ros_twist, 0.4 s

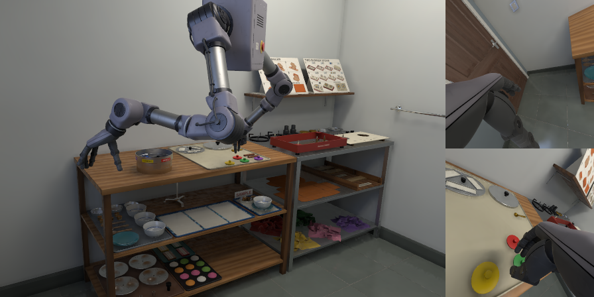R 130 -612 81, 1 -5 -100, 8 -100 5, 26, tips 15 26 124, 22 67 125, 5 68 125, -11 40 66, -27 38 59. L 353 345 232, 0 0 -100, -100 0 0, 96, tips 15 12 123, 26 -105 124, 5 -106 125, -16 -106 122, -40 -102 103. Base. Camera -342 1361 593, 26 -93 -24, -96 -28 3

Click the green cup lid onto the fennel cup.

right_twist: {linear: {x: -0.090, y: -0.100, z: -0.079}, angular: {x: 0.01, y: 0.01, z: -0.52}}
right_gripper: {position: 0.026}
right_thumb: {thumb_x: 0.000, thumb_y: 0.000, thumb_z: 0.000}
right_index: {index_x: 0.000, index_y: 0.000, index_z: 0.000}
right_middle: {middle_x: 0.000, middle_y: 0.000, middle_z: 0.000}
right_ring: {ring_x: 0.000, ring_y: 0.000, ring_z: 0.000}
right_little: {little_x: 0.000, little_y: 0.000, little_z: 0.000}
left_twist: {linear: {x: 0.000, y: 0.000, z: 0.000}, angular: {x: 0.00, y: 0.00, z: 0.00}}
left_gripper: {position: 0.096}
left_thumb: {thumb_x: 0.000, thumb_y: 0.000, thumb_z: 0.000}
left_index: {index_x: 0.000, index_y: 0.000, index_z: 0.000}
left_middle: {middle_x: 0.000, middle_y: 0.000, middle_z: 0.000}
left_ring: {ring_x: 0.000, ring_y: 0.000, ring_z: 0.000}
left_little: {little_x: 0.000, little_y: 0.000, little_z: 0.000}
cmd_vel: {linear: {x: 0.000, y: 0.000}, angular: {z: 0.000}}
